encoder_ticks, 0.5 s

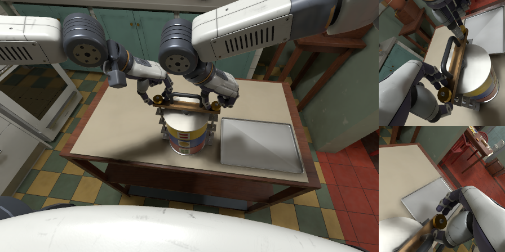R joints 117 5 -111 104 100 -102 159, 450 -29 242, 0 0 -100, 37 -93 0, 34, tips 15 22 124, 24 71 125, 7 72 125, -10 41 65, -22 39 60. L joints 122 59 -121 127 92 -42 15, 450 147 243, 0 -1 -100, -62 79 -1, 34, tips 15 -23 124, 24 -71 125, 6 -71 125, -10 -40 66, -22 -40 58. Torso joints 743. Base. Head 7 56. Camera 121 9 603, 56 7 -83, 13 -99 0
3378,2105,789,3234,3184,884,3855,34,15,22,124,24,71,125,7,72,125,-10,41,65,-22,39,60,3438,2725,676,3496,3098,1565,2220,34,15,-23,124,24,-71,125,6,-71,125,-10,-40,66,-22,-40,58,743,0,0,2048,2130,2685

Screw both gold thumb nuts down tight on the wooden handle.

3404,2213,790,3422,2950,1040,3525,34,14,22,124,23,72,126,7,72,125,-10,40,66,-21,39,59,3434,2721,679,3488,3114,1562,2192,33,16,-22,124,24,-71,125,6,-70,125,-10,-40,65,-21,-40,59,743,0,0,2048,2132,2684
